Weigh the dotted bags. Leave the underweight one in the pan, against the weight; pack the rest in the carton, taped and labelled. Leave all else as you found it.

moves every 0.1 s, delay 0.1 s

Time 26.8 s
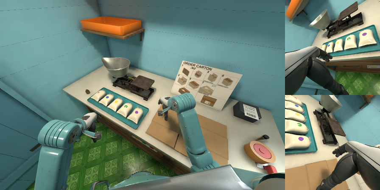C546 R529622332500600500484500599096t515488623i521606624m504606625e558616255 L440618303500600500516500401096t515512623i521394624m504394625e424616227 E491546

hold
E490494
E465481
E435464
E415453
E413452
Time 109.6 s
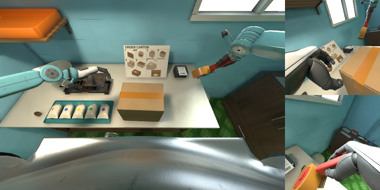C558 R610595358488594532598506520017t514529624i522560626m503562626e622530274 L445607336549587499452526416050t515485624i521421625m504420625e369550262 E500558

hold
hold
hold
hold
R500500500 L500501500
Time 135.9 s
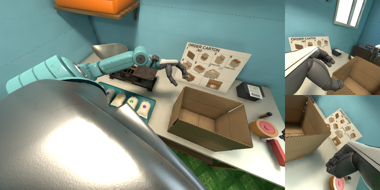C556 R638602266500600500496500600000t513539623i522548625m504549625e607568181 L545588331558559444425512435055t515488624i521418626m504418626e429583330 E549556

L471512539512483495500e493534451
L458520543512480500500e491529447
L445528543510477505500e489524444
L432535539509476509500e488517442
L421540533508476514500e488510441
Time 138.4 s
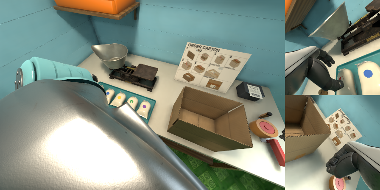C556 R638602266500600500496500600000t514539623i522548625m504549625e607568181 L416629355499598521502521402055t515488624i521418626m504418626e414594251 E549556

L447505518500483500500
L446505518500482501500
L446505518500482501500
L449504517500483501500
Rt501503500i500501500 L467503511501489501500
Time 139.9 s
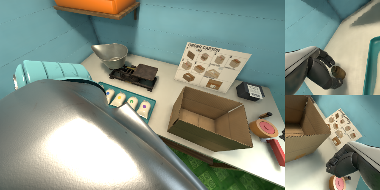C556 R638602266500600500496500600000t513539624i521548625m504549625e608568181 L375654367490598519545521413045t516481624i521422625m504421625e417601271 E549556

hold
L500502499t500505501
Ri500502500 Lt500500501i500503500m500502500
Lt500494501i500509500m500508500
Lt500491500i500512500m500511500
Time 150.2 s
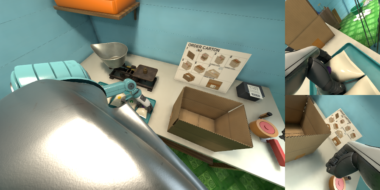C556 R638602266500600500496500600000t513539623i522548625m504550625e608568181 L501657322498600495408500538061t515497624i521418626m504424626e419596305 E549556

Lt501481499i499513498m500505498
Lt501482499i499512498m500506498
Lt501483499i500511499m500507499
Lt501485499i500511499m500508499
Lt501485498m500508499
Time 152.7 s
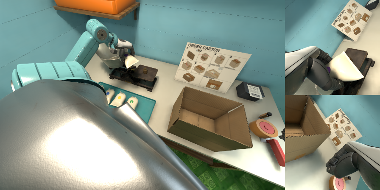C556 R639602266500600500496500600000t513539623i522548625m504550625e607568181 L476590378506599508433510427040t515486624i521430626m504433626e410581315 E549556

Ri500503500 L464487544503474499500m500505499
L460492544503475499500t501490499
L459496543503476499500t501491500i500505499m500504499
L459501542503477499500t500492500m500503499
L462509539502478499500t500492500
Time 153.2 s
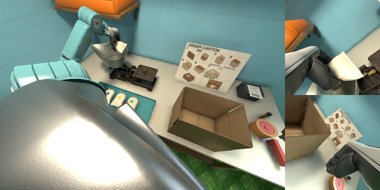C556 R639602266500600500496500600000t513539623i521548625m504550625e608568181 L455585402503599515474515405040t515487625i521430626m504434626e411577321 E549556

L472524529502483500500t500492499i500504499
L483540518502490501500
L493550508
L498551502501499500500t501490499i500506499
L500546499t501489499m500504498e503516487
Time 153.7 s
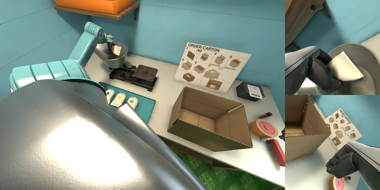C556 R639602266500600500496500600000t513539623i521548625m504550625e608568181 L444603414501599517496517402041t515487624i521430626m504434626e414581320 E549556

L501538498t501488499i500507498
L501532499
L501527500t500489499i500506499
L500517499t500493500i500501500m500498500
Lt501500500i500491500m500488500
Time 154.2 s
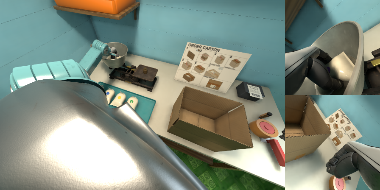C556 R638602266500600500496500600000t513539623i521548625m504550625e608568181 L444621414501598518496518402040t515486624i521430625m504434625e416588315 E549556

Lt500505500i500486500m500483500
L500500500t500505500i500488499m501485499
Li500491500m501489499
Li500497500m500495500
Lm499500500
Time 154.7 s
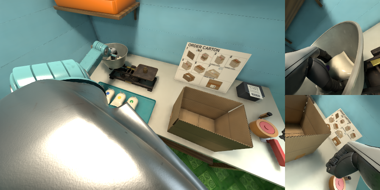C556 R638602266500600500496500600000t513539623i521548625m504550625e608568181 L444621414501598518496518402064t515492625i521414625m504413625e416588314 E549556

L500498500t500502500i500499500m499500500
L500489500i500499500
L500479500t500501500m501499500
L500474500
L500475500
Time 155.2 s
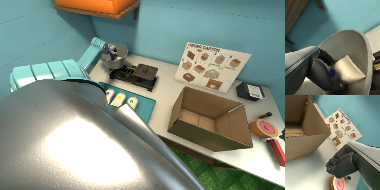C556 R638602266500600500496500600000t513539623i521548625m504550625e608568181 L444615414501598518496518402066t515494625i521413626m504413625e415587315 E549556

L500485500
L500495500
hold
hold
hold
hold
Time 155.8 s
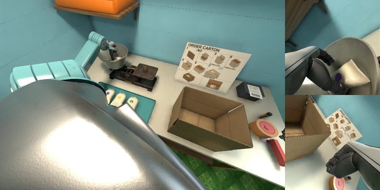C556 R638602266500600500496500600000t513539623i521548625m504550625e608568181 L444610414501598518496518402066t515494625i521413626m505412625e414585317 E549556

hold
hold
hold
Ri501502500
hold
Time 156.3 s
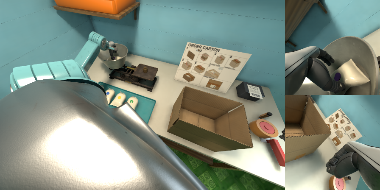C556 R638602266500600500496500600000t513539623i521548625m504550625e608568181 L444610414501598518496518402066t515494625i521413626m505412625e414585317 E549556

hold
L500513500
Ri500503500 L500527500
L500532500
L500529500
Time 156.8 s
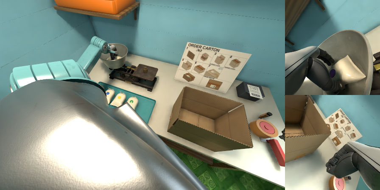C556 R638602266500600500496500600000t513539623i522548625m504550625e608568181 L444617414501598517496517402066t515494625i521413626m505412625e415587315 E549556

L500518500
hold
hold
Lt500498500i500502500m500503500
Lt500492500i500508500m500508500
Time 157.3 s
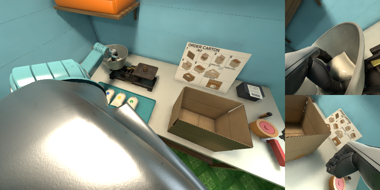C556 R638602266500600500496500600000t513539623i521548625m504550625e608568181 L444624414501598518496518402066t515494625i521413626m505412625e417589314 E549556

Lt500488500i500511500m500512500
Lt500489500i500511500m500512500
Lt500490500i500510500m500507500
Lt500502500i500506500m500505500
Lt500501500i500502500m500501500
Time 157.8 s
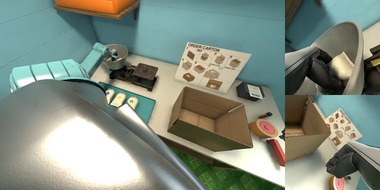C556 R638602266500600500496500600000t513539623i521548625m504550625e608568181 L444624414501598518496518402048t515486625i521423626m505423626e417589314 E549556

Lt500493499i500505499m500504499
Lt501484498i500509498m500505498
Lt501481497i500512498m500507498
Lt501483497
Lt501484498i499510498m500507499
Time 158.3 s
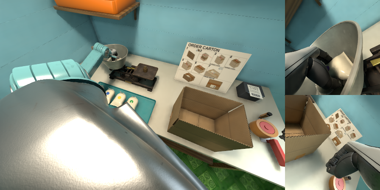C556 R638602266500600500496500600000t513539623i521548625m504550625e608568181 L444624414501598518496518402041t515483624i521428625m505426625e417589314 E549556

Lt501485498i499510498
Lt501485498m500507499
Li500510499
Lt501485497i500510498
L500495500i500510498m500507498
L500476500m500507499
L500455500t501487498
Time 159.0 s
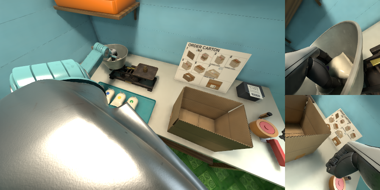C556 R638602266500600500496500600000t513539623i521548625m504550625e608568181 L444624414501598517496517402036t515480624i521430625m505429625e417589314 E549556

L500446500
L501445500t501488498i500508498e491477515
L502445500t500489499i500507499
L505448496500503500500t500490499m500505499
L519459484500510500500i500506499
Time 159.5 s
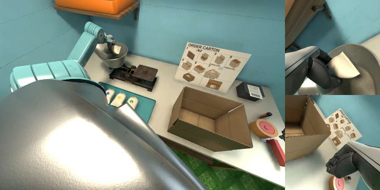C556 R639602266500600500496500600000t513539623i521548625m504550625e608568181 L445597414501598518496518402036t516481624i521431625m505430626e413580320 E549556

L534471472500517500500t500490499
L544485464501521500500t500491499i500506499m500504499
L549496460501524500500t500491499i500505499
L550502458500525500500t500491499
L551502457499524500500
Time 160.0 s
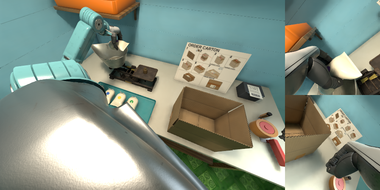C556 R638602266500600500496500600000t513539623i521548625m504550625e608568181 L460583401506598518470519407039t515483625i521430626m505429626e412579320 E549556

L551502457498521500500t500491499e500498503
L550502457497518501500
L549502455496514503500
L548502455495510504500
L543503458494507505500
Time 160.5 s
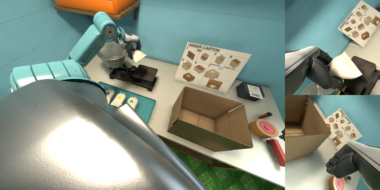C556 R638602266500600500496500600000t513539623i521548625m504550625e608568181 L490584375509599512435515426039t515483625i521430626m505429626e413576324 E549556

L539503462493505505500
L535503465493503505500e523475530
L531503468494502505500t500490499e535498523
L531502469494503504500e546517517
L536502465494504505500
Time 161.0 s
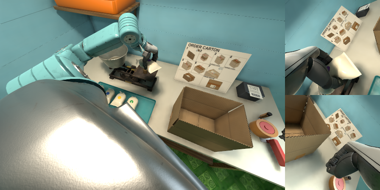C556 R638602266500600500496500600000t513539623i521548625m504550625e608568181 L510587354499600501428500431039t515483625i521430626m505429626e425566339 E549556

L542503458493504507500e567514515
L547502454493504507500e569498514
L548502454493505507500e566487512
L548503456494507506500e562481508
L550503460495509505500e558476504
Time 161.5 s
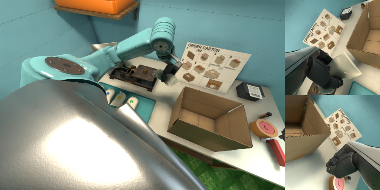C556 R639602266500600500496500600000t513539623i521548625m504550625e607568181 L532589331486598489424482437039t515484625i521430626m505429626e460569346 E549556

L552502464496511504500e556471499
Ri500502500 L553502467497512503500e554477492
L555503469498513502500e553488483
L555503470498515501500
L556502470498515501500
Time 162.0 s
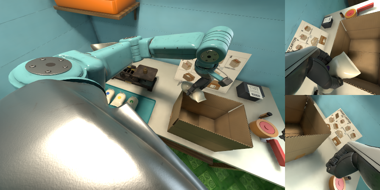C556 R638602266500600500496500600000t513539623i521548625m504550625e608568181 L559590311474596488415472455039t515484625i521430626m505429626e491558343 E549556

L556502470498515501500
Ri501502500 L552509472499517499500
L546521475499519497500
L534534481499521494500
L519547489499521492500
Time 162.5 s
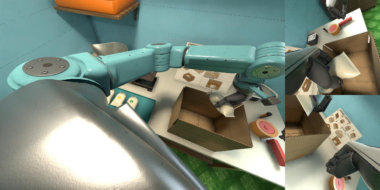C556 R638602266500600500496500600000t513539623i522548625m504550625e607568182 L585594297469595494407469480039t515484625i521430626m505429626e514556325 E549556

L508555496499521490500
L503558499498521489500e482532503
L501557499499518490500e483529500
L501556499499513492500e487527494
L501554499499508495500e492525489
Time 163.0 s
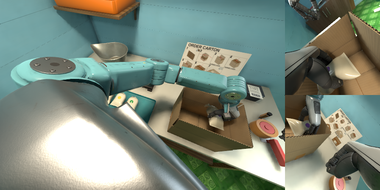C556 R638602266500600500496500600000t513539623i522548625m504550625e608568181 L593621293482598503403482517039t515483625i521430626m505429626e510570322 E549556

L500553500e497522485
L500548501
L499538500
Ri500502500 L499526500t500492499i500504499m500503498
L500512500t500497499i500498500m499497499
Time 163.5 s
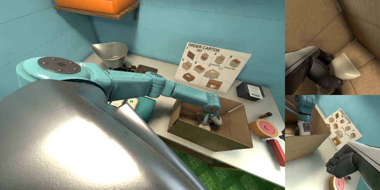C556 R638602266500600500496500600000t513539623i522548625m504550625e607568181 L594648293488599503405487527039t515483625i521430626m505429626e509581314 E549556

Lt500503500i500491500m499491499
Lt500504500i500490500m500491500
Lt500503499i500491499m500493499
Lt500502499m500496499
Li500498500m500499500
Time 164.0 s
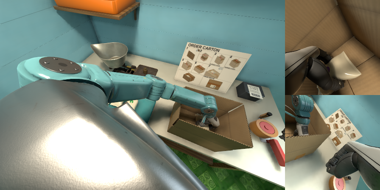C556 R639602266500600500496500600000t513539623i522548625m504550625e608568181 L594653293488599503405488527056t515489625i521419625m504418626e509582313 E549556

Li500501500
L500491500
L500475500t500498501i500501500
L500459501
L500448500
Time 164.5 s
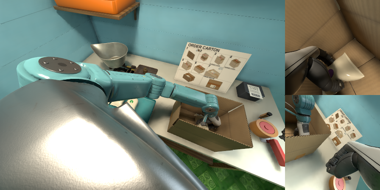C556 R638602266500600500496500600000t513539623i522548625m504550625e607568181 L594648293488599503404488527058t515490624i521418625m504417626e509581315 E549556

L499441500t500505500i500494500m500495500e500476521
L498438501500499500500t500511500i500489501m500489500e500474520
L497438501499497499500t500516500i500485501m500484500e500474518
L496438501499497499500t500513500i500490500m500487500
Ri501503500 L490441505499497499500i500493499
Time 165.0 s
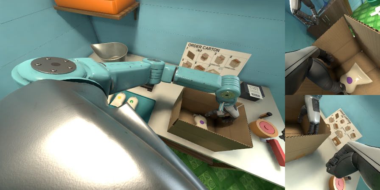C556 R638602266500600500496500600000t513539623i522548625m504550625e608568181 L593617293490599503404490525078t515499625i521406626m504407626e508569326 E549556

L482445509499497499500i500497499
L468459517499498498500
L453480526499500498500
L443496531499501498500
L440502532499501498500
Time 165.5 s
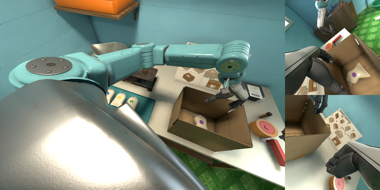C556 R638602266500600500496500600000t513539623i522548625m504550625e607568182 L579593300494600501403494521092t515506625i521400625m504399626e497561339 E549556

L440503531499501498500e431499523
L440503532499501499500
L440506531499502499500
L439510528500502499500
L453509520500502499500
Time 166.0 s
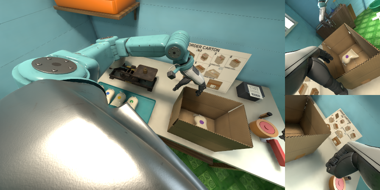C556 R638602266500600500496500600000t513539623i522548625m504550625e607568181 L547594317499600501403499523092t515506625i521400625m504399626e459560349 E549556

Ri500502500 L477505509
hold
hold
hold
hold
